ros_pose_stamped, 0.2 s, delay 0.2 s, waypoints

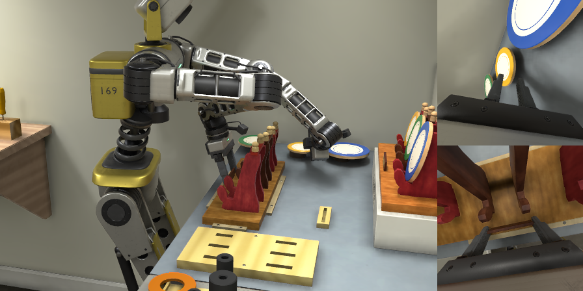R 257 25 42, 28 -6 -96, -20 -98 0, 88. L 518 242 56, -17 85 -50, 10 -49 -87, 29. Base. Camera 296 -1525 640, -5 95 -31, 100 5 0
right_pose: {position: {x: 0.2572, y: 0.0254, z: 0.0421}, orientation: {x: 0.984, y: -0.101, z: 0.145, w: 0.016}}
right_gripper: {position: 0.0881}
left_pose: {position: {x: 0.5175, y: 0.2419, z: 0.0560}, orientation: {x: -0.862, y: -0.084, z: 0.048, w: 0.497}}
left_gripper: {position: 0.0290}
base: {forward: 0.0000, left: 0.0000, turn_left: 0.000}

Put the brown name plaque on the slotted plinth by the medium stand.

right_pose: {position: {x: 0.2573, y: 0.0248, z: 0.0404}, orientation: {x: 0.984, y: -0.104, z: 0.145, w: 0.012}}
right_gripper: {position: 0.0783}
left_pose: {position: {x: 0.5175, y: 0.2411, z: 0.0561}, orientation: {x: -0.863, y: -0.083, z: 0.047, w: 0.496}}
base: {forward: -0.0005, left: 0.0000, turn_left: 0.000}
